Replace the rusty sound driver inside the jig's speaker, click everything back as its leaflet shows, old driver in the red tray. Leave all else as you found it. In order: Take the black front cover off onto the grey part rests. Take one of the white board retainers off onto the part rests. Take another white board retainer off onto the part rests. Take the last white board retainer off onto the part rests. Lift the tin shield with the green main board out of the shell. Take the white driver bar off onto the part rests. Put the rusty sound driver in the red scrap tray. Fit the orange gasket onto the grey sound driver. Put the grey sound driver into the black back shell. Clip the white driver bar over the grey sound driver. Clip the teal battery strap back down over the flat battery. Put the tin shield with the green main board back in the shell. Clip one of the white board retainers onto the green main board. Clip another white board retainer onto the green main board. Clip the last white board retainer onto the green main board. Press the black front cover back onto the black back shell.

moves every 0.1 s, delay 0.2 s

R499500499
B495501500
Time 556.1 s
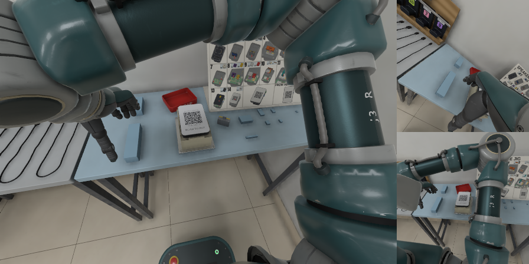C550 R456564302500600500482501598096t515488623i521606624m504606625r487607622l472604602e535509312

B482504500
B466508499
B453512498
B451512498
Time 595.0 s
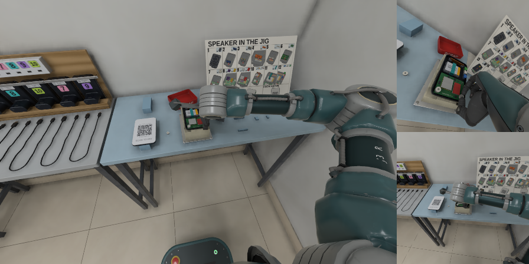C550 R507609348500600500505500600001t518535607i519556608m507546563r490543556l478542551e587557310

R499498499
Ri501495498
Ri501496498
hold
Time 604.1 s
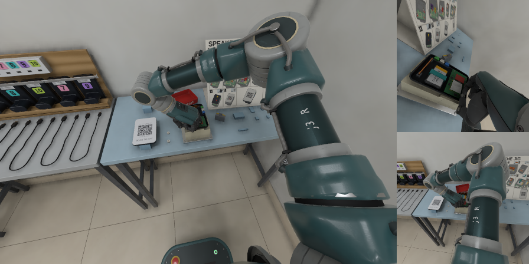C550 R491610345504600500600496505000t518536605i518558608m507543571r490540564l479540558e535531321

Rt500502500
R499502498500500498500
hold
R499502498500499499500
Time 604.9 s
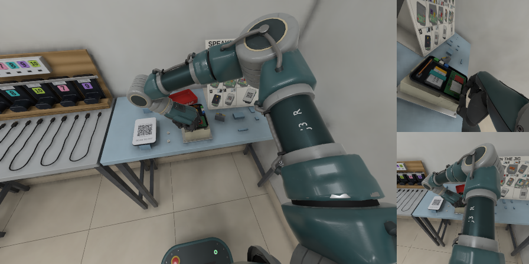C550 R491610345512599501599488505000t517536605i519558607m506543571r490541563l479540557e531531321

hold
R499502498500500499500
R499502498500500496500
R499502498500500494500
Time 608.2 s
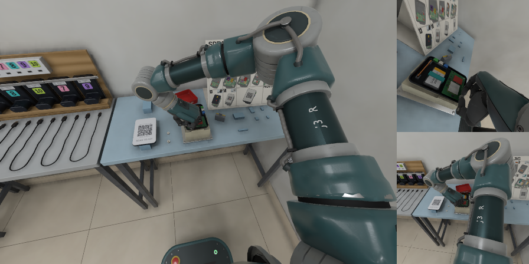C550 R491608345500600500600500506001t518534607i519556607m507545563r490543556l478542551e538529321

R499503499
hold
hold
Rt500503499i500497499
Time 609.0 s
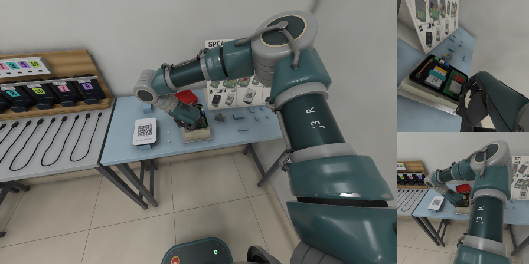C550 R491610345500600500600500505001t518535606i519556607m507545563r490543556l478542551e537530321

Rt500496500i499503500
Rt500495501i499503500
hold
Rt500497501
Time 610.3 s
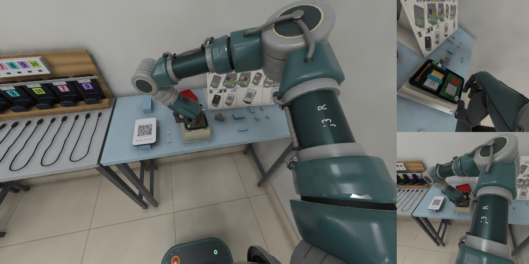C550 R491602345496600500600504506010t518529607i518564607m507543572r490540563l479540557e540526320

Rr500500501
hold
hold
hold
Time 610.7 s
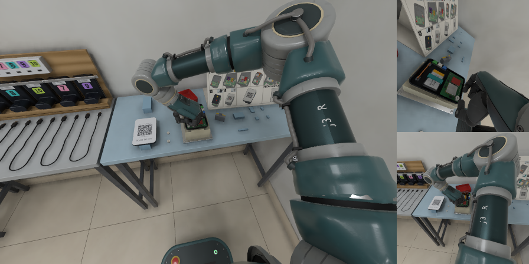C550 R491604345496600500600504506009t518530607i518564607m507543574r490540566l478539559e540526320

R499510500t500501499i500499500
R499519500t500505498i500496499m500501498r500500498l501500499
R499521500t500502499i500499500m500501500r500500499l501500500
R499513500t500506498i500495498m500500498r500500498l500500498
R499506499t500498501i500501501m500500501r500500501l500500501
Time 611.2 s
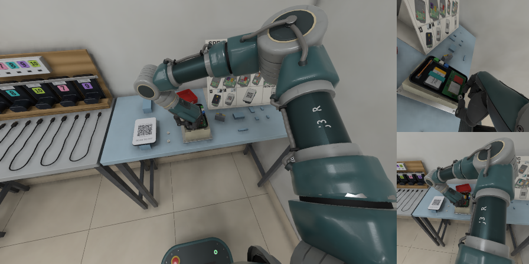C550 R491609345496600499600504505006t518532605i518562607m507544573r490540565l479539559e539528321

hold
hold
Rt499496503i499503502
Rt499496503i499503502
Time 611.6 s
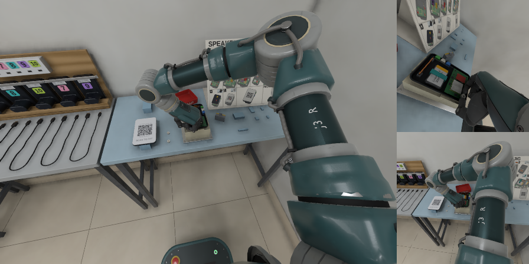C550 R491610346496600500600504505004t518533605i518561606m507544573r490540566l479539560e539530321

Ri499503502
Rt500496503i499503502
R499503498t500496503i499503502
R499504498t500499502i500499501
Rt500503501i500496501
Ri500495500
Rt500504500i500495500
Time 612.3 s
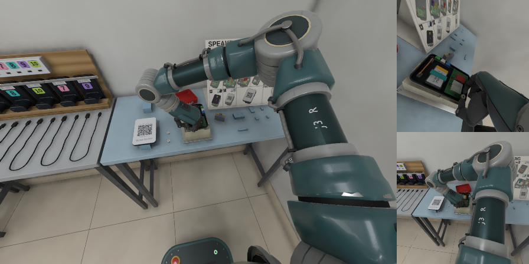C550 R491610346496600500600504505006t517532606i518562608m507544574r490540566l479539560e539530321

R500505498i500495500
Rt500498501i500500501
Rt501506497i501493496m500500499r500500499l500500499
Rt502515492i503486491m500500497r500500497l500500497
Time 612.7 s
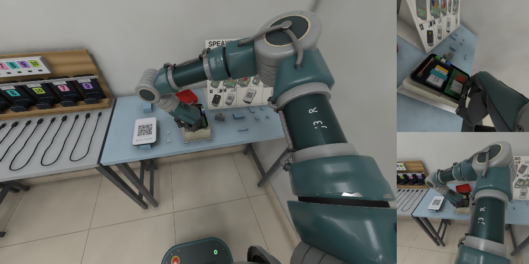C550 R491610346496600500600504505001t517535605i518558608m507544574r490540566l479539560e539530322

Rt503522487i504481486l501500497
Rm500500497r500500497
R499504498500500499500t503522487i504479486m500500497r500500497l501501498
R499503499500500495500m500500497l500500498
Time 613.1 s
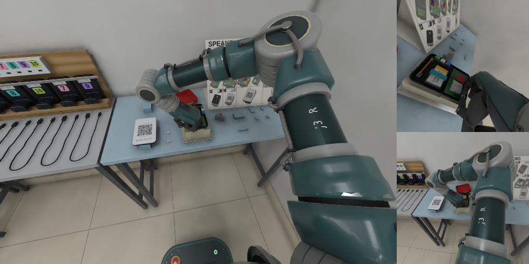C550 R491610346496600500600504505000t518535605i519557607m507544571r490540564l479540557e539530322

R498503499500500492500i504479485m500500497r500500497l500500498
R498503499500500493500m500500497r500500497l500500498
R499503498500500496500
R500503498500500496500m500500497r500501497l500501498
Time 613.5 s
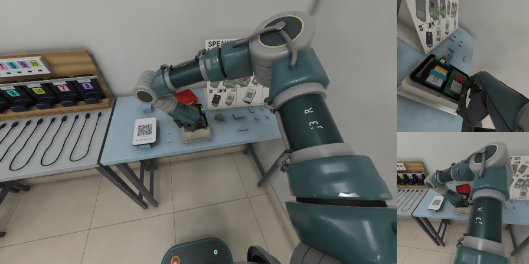C550 R491610346502600500600498505000t517536605i519557608m507544568r490540561l479540555e536530322

R499503498500500494500
hold
Ri505478483m500501498r499501499l500501498
hold
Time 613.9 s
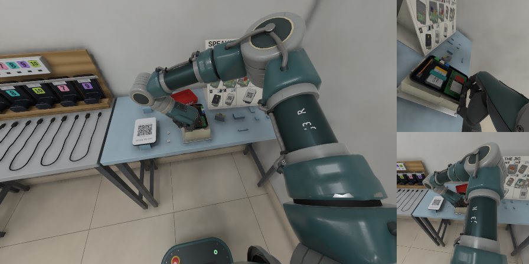C550 R491610346508600501600492505000t517536605i519557608m507544564r490541557l479541553e532531321

R500503498500500499500
R499503498500500496500r500502499
R499503498500500494500
R499503498500500495500
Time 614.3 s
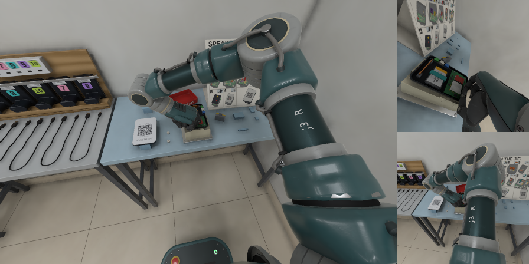C550 R491610346509600501599490505000t517536605i518557608m507545563r490541556l478542551e532531321

hold
hold
hold
R499504498500500496500
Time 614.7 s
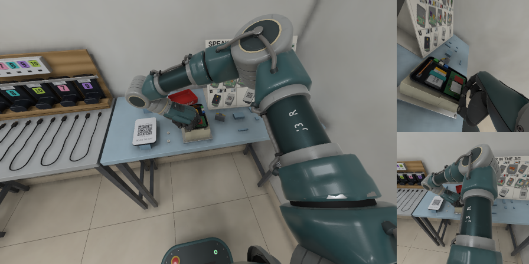C550 R491610346515599501599485505000t517536605i518557608m507545563r490543556l478542551e529531321

R499503498500500494500
hold
hold
R499504498500499499500
hold
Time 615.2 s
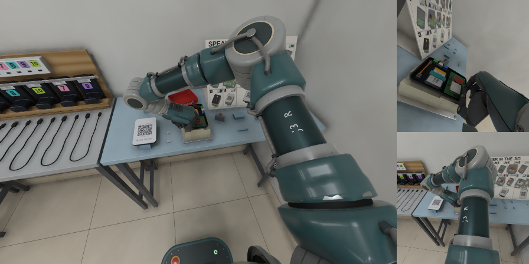C550 R492610346519598502598480505000t517536605i518557608m507545563r490543556l478542551e527532321

R499504498500500496500
R499504498500500495500
R499504498499500495500
Rt504520488i506478482
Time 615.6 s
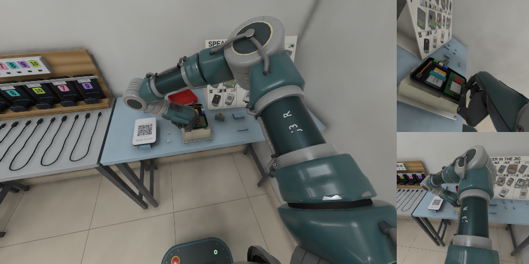C550 R491610346521598502598479505000t517536605i518557608m507545563r490543556l478542551e525532321

R500504498500500499500
hold
hold
R500503498499500505500t503517491i504481485e506498501
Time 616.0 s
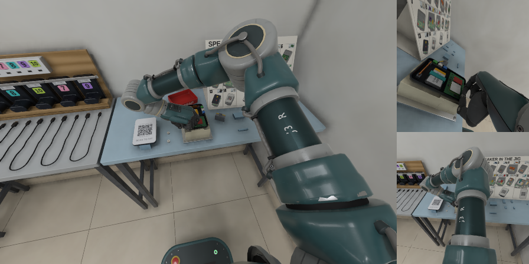C550 R491609346525597501597475505000t517536605i518557608m507545563r490543556l478542551e524533321

R501501499499500510500t503512495i504484489
R502500499499500514500t502509497i503487491
R501499499499500514500t502507497i502489492
R500497499499500512500t501507498i502490494
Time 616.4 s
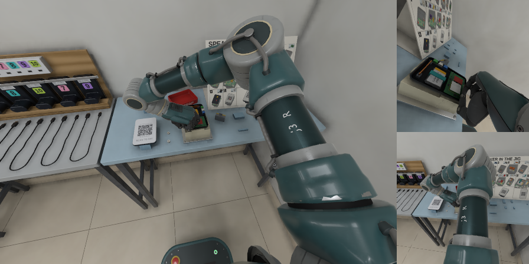C550 R492610346518598501598482505000t517536605i519557608m507545563r490543556l478542551e527531321

R500495499500500509500t501506498i502492495
R500493499t501505498
R500494498500500502500t500505498i501493496
R499496498i501494496
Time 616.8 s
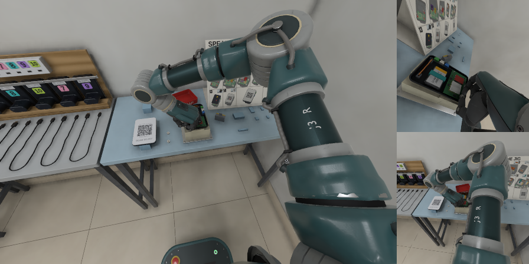C550 R491609345501600500600499505001t518534606i519556608m507545563r490543556l478542551e536530321

Rt500505498
Ri501496497
hold
Rt500506497
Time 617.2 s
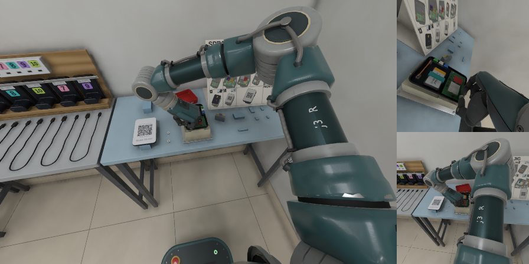C550 R491608345500600500600500505001t518534607i519555607m507545563r490543556l478542551e538529321

Ri500497499
hold
hold
R497494501500499500500
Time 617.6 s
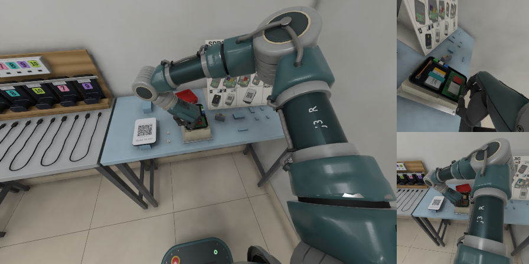C550 R491607345500600500600500505001t518534607i519555606m507545563r490543556l478542551e538529321

R493489503500496500500
R488489506500490500500
R485495508501484499500
R482499511501481499500e487497498
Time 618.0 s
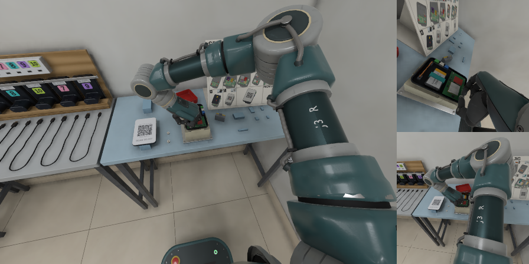C550 R490606346499600500600501507001t518534607i519555606m507545563r490543556l478542551e537528320

R480499512501481500500
R479499513500481500500
R479500513500481500500
R480500513501480500500t500506496i500498499
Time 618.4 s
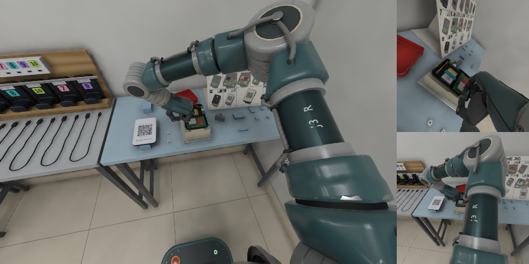C550 R484604350500600500595500530001t518534607i519555606m507545563r490543556l478542551e533527320

R480499512501480500500
R481500511501480500500
R482501510500481500500
R485502509500481500500e498501500
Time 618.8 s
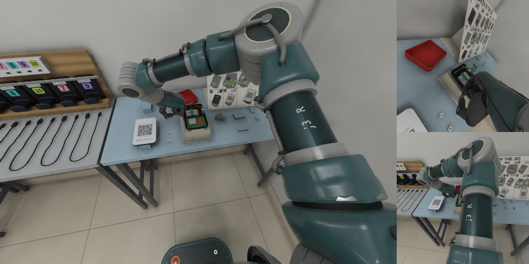C550 R476604356500600500584500555001t518534607i519556607m507545563r490543556l478542551e529527319

R487503508501481500500e500500500
R487508507501480500500e501502501
R487513507501480501500
R491519505500481501500e508515506
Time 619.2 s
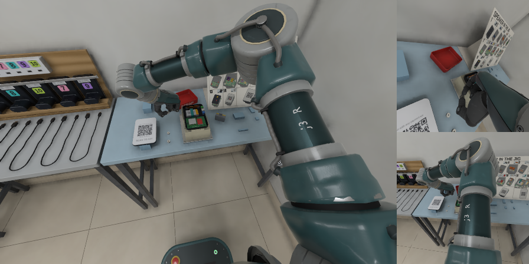C550 R470605360500600500566500575001t518535606i519556607m507545563r490543556l478542551e528528319

R496523502500482500500e514522508
R499528500500484500500
R500531499501488500500e510526507
R500531499e507528506
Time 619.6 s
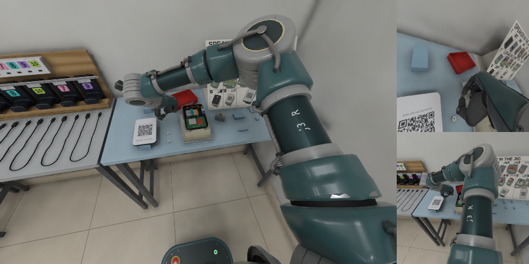C550 R466612362500600500544500590001t518535606i519556607m507545563r490543556l478542551e531533321

R500526499e502526505
R499518499
R499511499
R499506499
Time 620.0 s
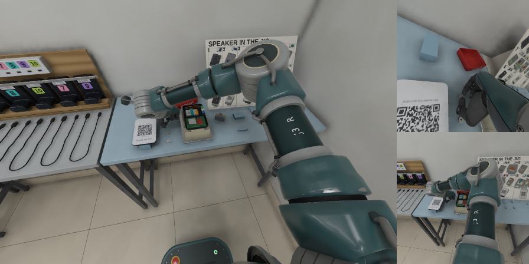C550 R466624362500600500534500594001t518535606i519557607m507545563r490543556l478542551e533542324

hold
hold
hold
hold
